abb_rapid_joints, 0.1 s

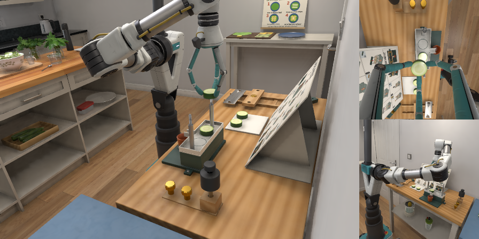R joints 135 71 -101 95 -75 114 55, 451 -391 229, 0 0 -100, -87 50 0, 43, tips 0 -28 199, 24 14 199, -24 14 199. Torso joints 270. Base. Camera 786 -1133 539, -47 76 -44, 87 49 -8
MoveAbsJ [134.8,71.4,-100.8,95.1,-75.0,114.4,55.4], vmax, fine, tool0;
g_MoveTo 42.7;
Set_thumb [0.0,-27.6,198.9];
Set_index [23.8,14.1,199.0];
Set_middle [-24.3,14.1,199.1];
Set_torso [270.1];
Set_base [0.0,0.0,0.0];

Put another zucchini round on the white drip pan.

MoveAbsJ [135.4,78.6,-103.9,96.5,-79.7,113.7,48.7], vmax, fine, tool0;
g_MoveTo 28.1;
Set_thumb [0.0,-19.5,197.3];
Set_index [13.2,7.8,196.4];
Set_middle [-13.2,7.9,196.5];
Set_base [0.0,0.2,0.0];
